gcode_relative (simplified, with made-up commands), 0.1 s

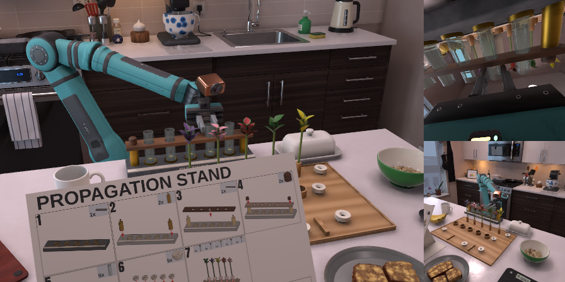R 383 238 107, 100 2 -8, -2 100 0, 27. Camera 1488 79 582, -90 14 -42, 15 99 -1

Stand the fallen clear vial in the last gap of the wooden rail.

G91 G1 X0.3 Y0.0 Z-0.7 A0.0 B0.0 C0.0 S23.7
